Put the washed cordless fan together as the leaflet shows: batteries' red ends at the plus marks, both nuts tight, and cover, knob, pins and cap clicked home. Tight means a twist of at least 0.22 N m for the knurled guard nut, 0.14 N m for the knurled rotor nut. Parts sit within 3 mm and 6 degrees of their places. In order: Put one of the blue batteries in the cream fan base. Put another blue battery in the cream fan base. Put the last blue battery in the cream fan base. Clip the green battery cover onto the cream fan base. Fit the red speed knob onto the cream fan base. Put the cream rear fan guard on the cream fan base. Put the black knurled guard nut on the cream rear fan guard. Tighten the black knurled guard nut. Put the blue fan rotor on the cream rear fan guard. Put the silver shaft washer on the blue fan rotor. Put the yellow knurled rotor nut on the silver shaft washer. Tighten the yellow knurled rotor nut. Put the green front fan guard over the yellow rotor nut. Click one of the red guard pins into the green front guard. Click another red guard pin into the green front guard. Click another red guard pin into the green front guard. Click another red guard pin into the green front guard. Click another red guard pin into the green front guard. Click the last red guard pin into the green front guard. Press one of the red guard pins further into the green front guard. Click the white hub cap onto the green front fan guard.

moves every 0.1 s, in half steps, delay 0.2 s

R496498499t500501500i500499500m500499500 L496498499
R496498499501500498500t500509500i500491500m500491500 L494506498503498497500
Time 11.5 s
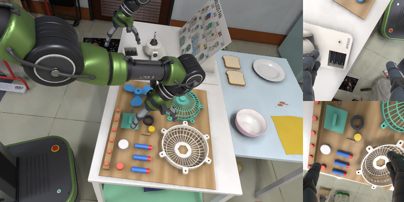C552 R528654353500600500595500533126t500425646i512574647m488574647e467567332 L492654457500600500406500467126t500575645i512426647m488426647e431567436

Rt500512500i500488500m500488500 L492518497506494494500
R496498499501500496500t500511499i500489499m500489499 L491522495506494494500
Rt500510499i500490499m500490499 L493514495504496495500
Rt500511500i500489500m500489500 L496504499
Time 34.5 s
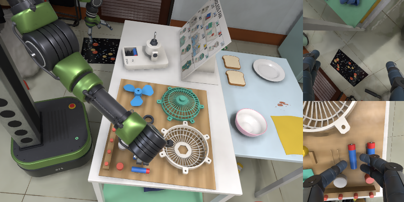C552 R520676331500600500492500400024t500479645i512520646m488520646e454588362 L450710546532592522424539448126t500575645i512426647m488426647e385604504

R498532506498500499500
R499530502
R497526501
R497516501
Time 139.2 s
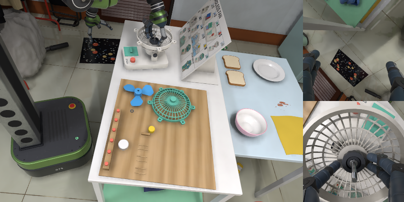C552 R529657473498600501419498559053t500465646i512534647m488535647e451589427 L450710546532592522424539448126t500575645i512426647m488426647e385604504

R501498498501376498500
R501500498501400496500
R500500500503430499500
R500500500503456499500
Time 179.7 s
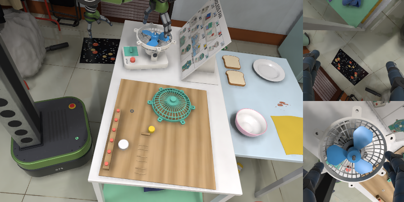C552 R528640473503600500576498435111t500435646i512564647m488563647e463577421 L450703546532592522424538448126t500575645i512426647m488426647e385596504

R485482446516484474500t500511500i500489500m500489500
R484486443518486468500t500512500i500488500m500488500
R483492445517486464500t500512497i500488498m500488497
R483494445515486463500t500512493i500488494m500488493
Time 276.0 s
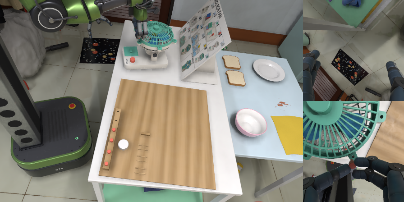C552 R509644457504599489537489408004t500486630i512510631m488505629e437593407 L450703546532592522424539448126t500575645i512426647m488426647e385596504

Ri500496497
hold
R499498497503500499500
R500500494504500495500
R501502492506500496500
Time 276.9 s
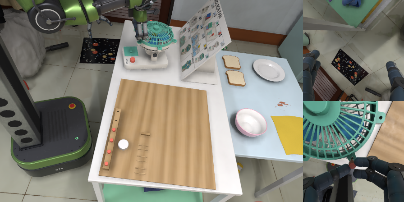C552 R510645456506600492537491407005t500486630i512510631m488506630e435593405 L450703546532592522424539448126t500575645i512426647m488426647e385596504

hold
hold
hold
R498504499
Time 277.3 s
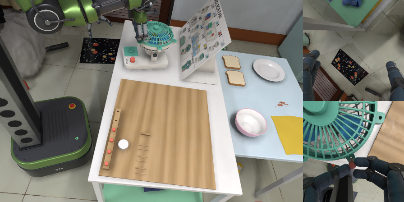C552 R510645456507599493536491407005t500486630i512510631m488506630e435593405 L450703546532592522424538448126t500575645i512426647m488426647e385596504

R498512499499500502500
R498516499
R498518499
R498516499
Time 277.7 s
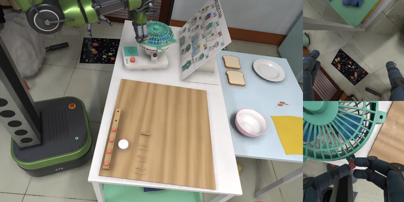C552 R510647456506600492537491407005t500486630i512510631m488506630e435593405 L450703546532592522424539448126t500575645i512426647m488426647e385596504

R496516499
hold
hold
R499504497i500495498m500499500
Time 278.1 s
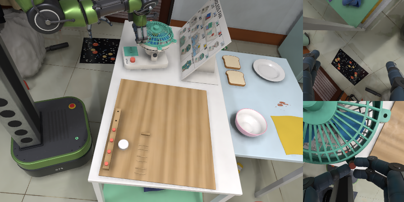C552 R510649456506600492537491407004t500486629i512510630m488506630e435593405 L450703546532592522424539448126t500575645i512426647m488426647e385596504

Rt500502499i500495497
Rt500503499i500494497m500499499
Rm500499499
Rt500502500i500497499
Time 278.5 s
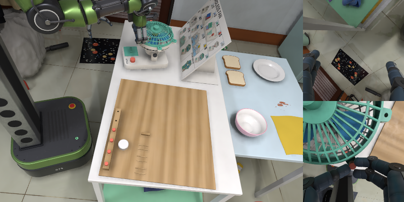C552 R510649456506600492537491407004t500487629i512510630m488505629e435593405 L450703546532592522424539448126t500575645i512426647m488426647e385596504

Rt500499500i500499500m500500501
R498500499t500498500i500501500m500502501
Rt500497500i500503500m500504501
Rt500496500i500504500m500505500
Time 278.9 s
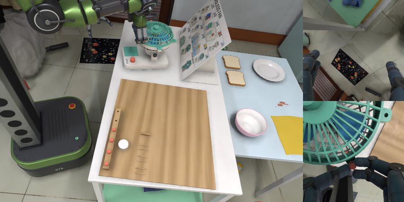C552 R510649456506600492537491407005t500486629i512510631m488505630e435593405 L450703546532592522424539448126t500575645i512426647m488426647e385596504

Rt500492500i500509500m500513500
Rt500486500i500515500m500517500
Rt500491500m500516501
Rt500495500
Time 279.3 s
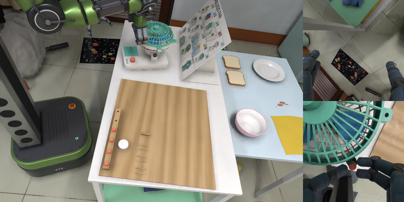C552 R510650456506600492537491407024t500477629i512519631m488517630e435593405 L450703546532592522424539448126t500575645i512426647m488426647e385596504

hold
hold
R499496497
R499488497
R499474497
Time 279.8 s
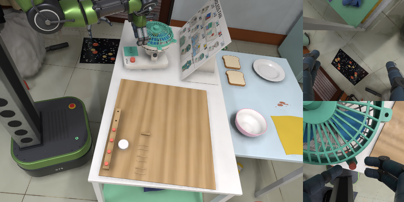C552 R510650456506600492537491407038t500472629i512527631m488527631e435593405 L450703546532592522424539448126t500575645i512426647m488426647e385596504

R495470502502500501500
R490474509503500503500
R485484520506500506500
R480494527510500508500
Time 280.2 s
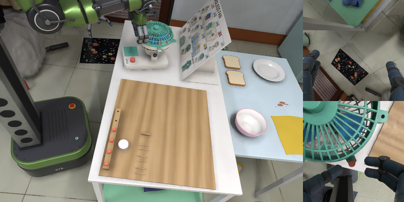C552 R510646456506600493537491407038t500472629i512527631m488527631e435593405 L450703546532592522424539448126t500575645i512426647m488426647e385596504

R479500529512500508500
R481504523508500507500
R487508514506500506500
R494512506
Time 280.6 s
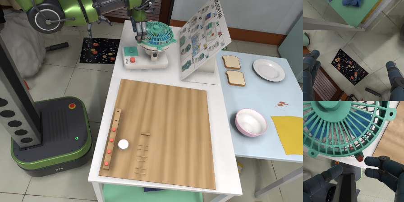C552 R507645461502600498537498407038t500472629i512527631m488527631e435593406 L450703546532592522424538448126t500575645i512426647m488426647e385596504

R497516501502500501500
R499516497
R499518496
R498520495
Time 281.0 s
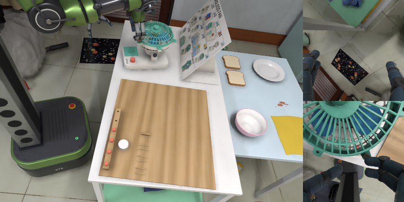C552 R506647462500600500537500407037t500472629i512527630m488527631e435593406 L450703546532592522424539448126t500575645i512426647m488426647e385596504

R498520495i500502503
R497520497i500503504
R497520497i500504506
Ri500505506
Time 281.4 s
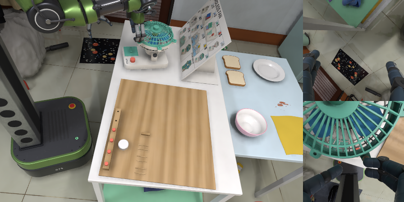C552 R506648462501600500537499407036t500472629i512524627m488527631e435593406 L450703546532592522424539448126t500575645i512426647m488426647e385596504

R497512497i500506506
Ri500506507
Ri500507507
Ri500508508
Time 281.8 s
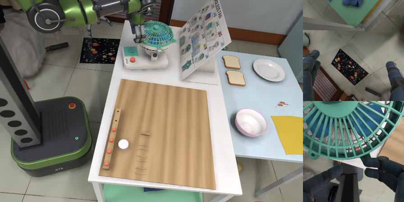C552 R506649462501600500537499407036t500472629i512524628m488527631e435593406 L450703546532592522424539448126t500575645i512426647m488426647e385596504

R497508497t500504500i500501505m500496500
R497496497t500505500i500498503m500495500
R496480494i500497502m500495500
R496464488501504503500t500504500i500496501m500496500
R494454475500508500500t500502500i500499500m500498500
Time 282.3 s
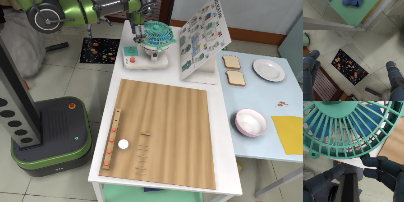C552 R506648462500600500537499407029t500476629i512523630m488522631e435593406 L450703546532592522424539448126t500575645i512426647m488426647e385597504

R490456450500516500500t500506497i500496498m500495498
R487466421500524500500t500500501i500500501m500499500
R485484393500536500500t500503499i500497499m500498499
R485498374498544499500t500499502i500500501m500501501
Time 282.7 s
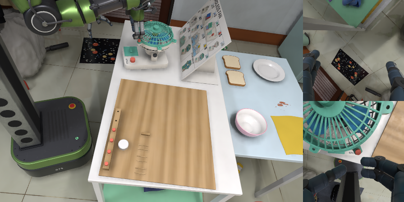C552 R505641455500600500529500404021t500481628i512520630m488519630e431595402 L450703546532592522424539448126t500575645i512426647m488426647e385597504

R484514365497552501500t500499501
R482522364497558501500
R482532364496562501500
R481536366496566499500
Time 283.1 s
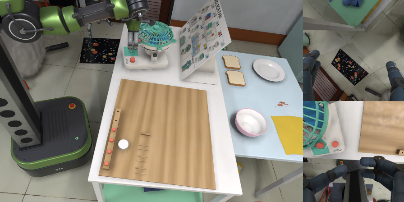C552 R502642433500600500501500400023t500480630i512519630m488519630e419597395 L450703546532592522424539448126t500575645i512426647m488426647e385596504

R481542366496568501500
R483544367496568501500
R483548367496568501500
R484550369496568501500
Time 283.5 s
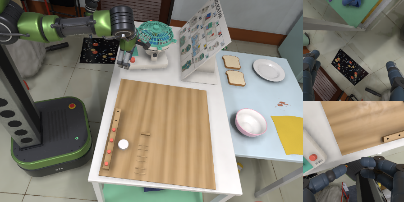C552 R499649410498600499462498407023t500479630i512519631m488519631e407597394 L450703546532592522424539448126t500575645i512426647m488426647e385596504

R482552369496568501500
R482554369496566501500
R482554369496562501500
R484554371496558501500
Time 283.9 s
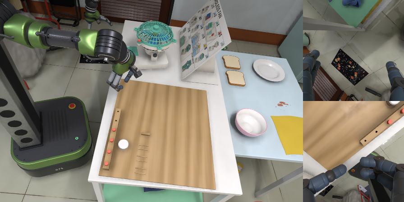C552 R496658388497600499429497429023t500479630i512519631m488519631e402596396 L450703546532592522424539448126t500575645i512426647m488426647e385596504

R484550376496550501500
R485548385497544501500
R489546403497534501500
R490544425497524501500
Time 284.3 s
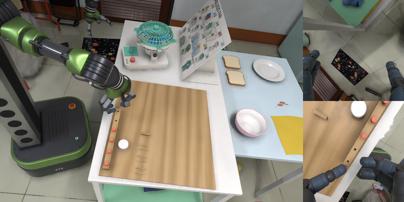C552 R493667367496600499411496455023t500479630i512519631m488519631e404597398 L450703546532592522424539448126t500575645i512426647m488426647e385596504

R493540453
R497534473498506499500
R499522491498502499500
R499510497
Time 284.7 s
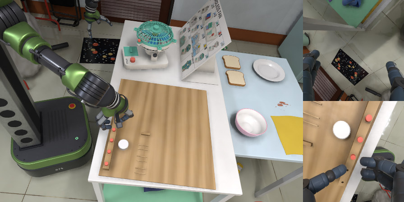C552 R492674357495600499407495465023t500479630i512519631m488519631e408597396 L450703546532592522424539448126t500575645i512426647m488426647e385596504

hold
hold
hold
hold
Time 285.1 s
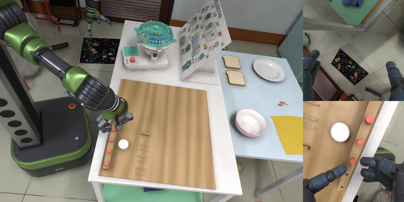C552 R492675357495600499406495465023t500479630i512519631m488519631e408597396 L450703546532592522424539448126t500575645i512426647m488426647e385596504

R498512499
R499524497
R501534498
R501536498
R500532500
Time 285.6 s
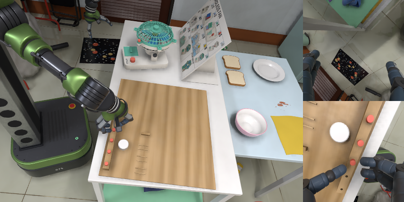C552 R492679356495600499406495465023t500479630i512519631m488519631e409597395 L450703546532592522424539448126t500575645i512426647m488426647e385596504

R498528499
hold
R497508501
hold
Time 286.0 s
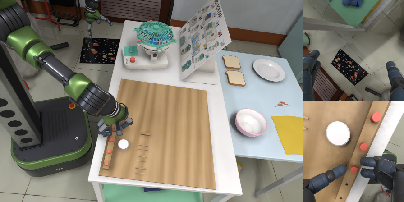C552 R492684356495600499406495465023t500479630i512519631m488519631e410597394 L450703546532592522424539448126t500575645i512426647m488426647e385596504

hold
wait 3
Rt500505500i500495500m500495500
hold
Rt500505500i500495500m500495500
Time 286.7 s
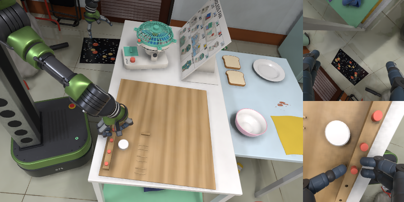C552 R492684356495600499406495465021t500480630i512519631m488518631e410597394 L450703546532592522424539448126t500575645i512426647m488426647e385596504

Rt500505500i500495500m500495500
Rt500505500i500495500m500495500
Rt500505500i500495500m500495500
Rt500500499i500495500m500499500
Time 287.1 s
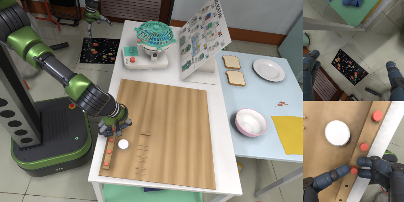C552 R492684357495600499406495465009t500486630i512512631m488512631e410597394 L450703546532592522424539448126t500575645i512426647m488426647e385596504

Rt500500499i500495500
Ri500495500m500500499
Rt500503499i500500499m500498499
Rt500505497i500500498m500496498
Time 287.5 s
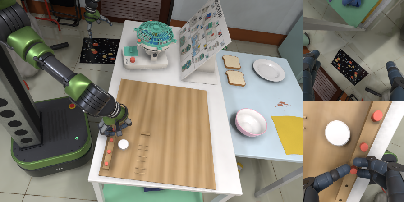C552 R492684356495600499406495465006t500486630i512506631m488512631e410597394 L450703546532592522424539448126t500575645i512426647m488426647e385596504

Rt500506497
R498496499t500504498i500501500m500498499
R498488499
R496482499
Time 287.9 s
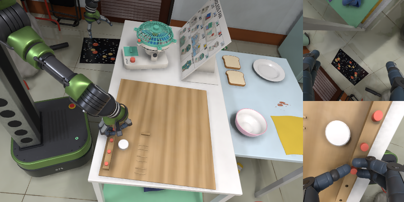C552 R492684357495600499406495465005t500487630i512506629m488512631e410597394 L450703546532592522424538448126t500575645i512426647m488426647e385596504

R496478499
R498478499t500502499m500497499
R500478500
R500478500
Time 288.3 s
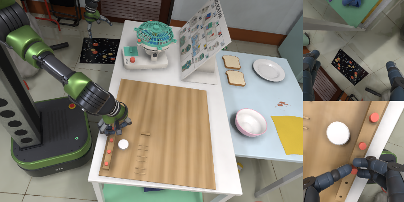C552 R492681356495600499406495465004t500488629i512507630m488512631e409597395 L450703546532592522424539448126t500575645i512426647m488426647e385596504

R498476499
R501470504
R504462514i500499500m500496498
R513454534498498499500
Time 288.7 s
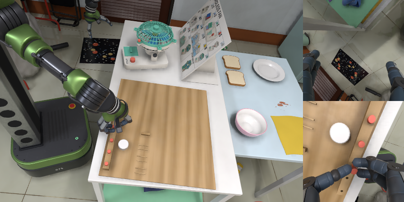C552 R492677357495600499406495465004t500488629i512507630m488512631e408597396 L450703546532592522424539448126t500575645i512426647m488426647e385596504

R524448557500496500500
R535444582499494502500t500502499
R542442597499492502500
R547440608499492502500t500503499m500495498
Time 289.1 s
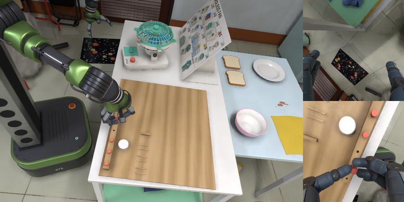C552 R496669365495600498407494463004t500488629i512506629m488512631e406597396 L450703546532592522424539448126t500575645i512426647m488426647e385596504

R550440611500492500500
R550442613500490500500t500504498i500499499m500495497
R550444613501490503500i500498499m500494497
R550444613501488503500
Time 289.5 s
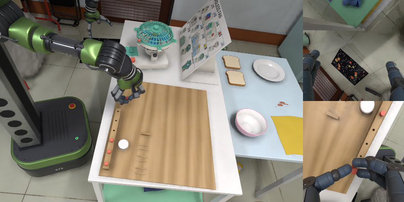C552 R505659383494600496409493459003t500489629i512506629m488511631e407597394 L450703546532592522424539448126t500575645i512426647m488426647e385596504

R551444613501490503500
R551446615499490502500
R551448615500490500500
R550452617500488500500
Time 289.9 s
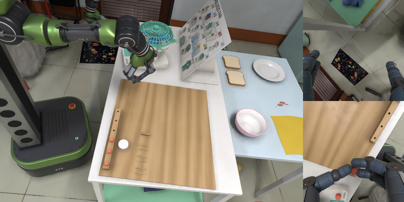C552 R514649403493600496412491453002t500489629i512505629m488511631e416597394 L450703546532592522424539448126t500575645i512426647m488426647e385596504

R550456617502488501500
R549462619501490503500
R551466620501492503500
R551474615499492502500
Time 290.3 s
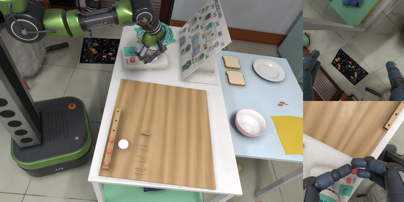C552 R523642423492600495415490447002t500489629i512505629m488511631e429595397 L450703546532592522424539448126t500575645i512426647m488426647e385596504

R547484608
R538498592500494500500
R530512572
R520522547
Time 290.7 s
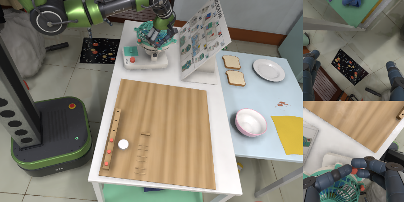C552 R532639442491599493418489444002t500489629i512505629m488511631e442591405 L450703546532592522424538448126t500575645i512426647m488426647e385596504

R510528525
R503524510t500504499m500493496
hold
hold
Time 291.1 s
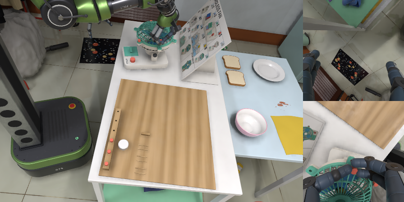C552 R535643448491599493418489443002t500489629i512505629m488511631e445590408 L450703546532592522424539448126t500575645i512426647m488426647e385596504

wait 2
Ri500497501
Ri500505503
hold
Ri500505503
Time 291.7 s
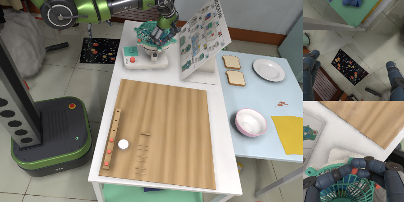C552 R535644448491599494418489443002t500489629i512504630m488511631e445590408 L450703546532592522424539448126t500575645i512426647m488426647e385596504

Ri500505503
Ri500505503
Ri500506503
hold
